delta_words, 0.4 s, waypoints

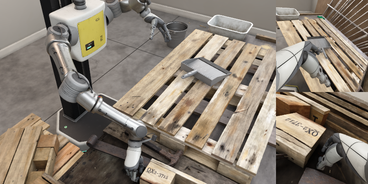R 4 1091 695, 22 97 -9, -41 1 -91, 11, tips 17 32 122, 18 70 123, 7 47 80, -11 44 71. L 123 702 1304, 15 65 -74, -81 -34 -47, 104, tips 9 10 133, 25 -112 135, 7 -113 135, -11 -113 131. Camera 1095, 0 64 77, 100 0 0

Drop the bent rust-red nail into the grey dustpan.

R down 4 tipaway 0 close 1t500502500i499500501m500500500r500500499 L right 0 tipaway 0
